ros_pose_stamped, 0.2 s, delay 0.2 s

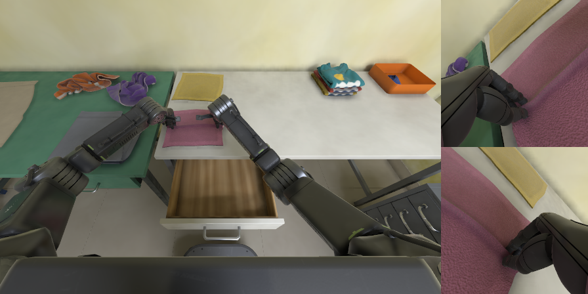R 634 13 795, 0 0 -100, 100 3 0, 2, tips 12 28 105, 17 44 106, 3 42 105, -11 38 103, -23 39 92. L 628 214 795, 3 0 -100, -100 -2 -3, 1, tips 15 -28 106, 23 -41 105, 4 -43 106, -10 -39 103, -23 -40 92. Base. Head 0 54. Camera 124 1 1332, 58 0 -81, 0 -100 0
right_pose: {position: {x: 0.6335, y: 0.0129, z: 0.7948}, orientation: {x: -0.697, y: -0.717, z: -0.001, w: 0.000}}
right_gripper: {position: 0.0021}
right_thumb: {thumb_x: 0.0124, thumb_y: 0.0282, thumb_z: 0.1051}
right_index: {index_x: 0.0172, index_y: 0.0436, index_z: 0.1058}
right_middle: {middle_x: 0.0029, middle_y: 0.0423, middle_z: 0.1053}
right_ring: {ring_x: -0.0109, ring_y: 0.0383, ring_z: 0.1025}
right_little: {little_x: -0.0235, little_y: 0.0394, little_z: 0.0920}
left_pose: {position: {x: 0.6285, y: 0.2142, z: 0.7953}, orientation: {x: -0.715, y: 0.699, z: -0.011, w: 0.009}}
left_gripper: {position: 0.0014}
left_thumb: {thumb_x: 0.0145, thumb_y: -0.0284, thumb_z: 0.1055}
left_index: {index_x: 0.0227, index_y: -0.0414, index_z: 0.1054}
left_middle: {middle_x: 0.0037, middle_y: -0.0434, middle_z: 0.1057}
left_ring: {ring_x: -0.0102, ring_y: -0.0393, ring_z: 0.1027}
left_little: {little_x: -0.0230, little_y: -0.0397, little_z: 0.0919}
base: {forward: 0.0000, left: 0.0000, turn_left: 0.000}
head: {pan: -0.002, tilt: 0.948}

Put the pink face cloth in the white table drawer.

right_pose: {position: {x: 0.6340, y: 0.0121, z: 0.8027}, orientation: {x: -0.697, y: -0.717, z: -0.006, w: -0.006}}
right_gripper: {position: 0.0000}
right_thumb: {thumb_x: 0.0148, thumb_y: 0.0494, thumb_z: 0.0971}
right_index: {index_x: 0.0166, index_y: 0.0326, index_z: 0.1009}
right_middle: {middle_x: 0.0034, middle_y: 0.0368, middle_z: 0.1025}
right_ring: {ring_x: -0.0109, ring_y: 0.0384, ring_z: 0.1024}
right_little: {little_x: -0.0234, little_y: 0.0400, little_z: 0.0920}
left_pose: {position: {x: 0.6287, y: 0.2131, z: 0.8020}, orientation: {x: -0.715, y: 0.699, z: -0.010, w: 0.008}}
left_gripper: {position: 0.0000}
left_thumb: {thumb_x: 0.0152, thumb_y: -0.0517, thumb_z: 0.0966}
left_index: {index_x: 0.0168, index_y: -0.0305, index_z: 0.1006}
left_middle: {middle_x: 0.0036, middle_y: -0.0382, middle_z: 0.1033}
left_ring: {ring_x: -0.0105, ring_y: -0.0390, ring_z: 0.1022}
left_little: {little_x: -0.0227, little_y: -0.0403, little_z: 0.0919}
base: {forward: 0.0001, left: 0.0001, turn_left: 0.000}
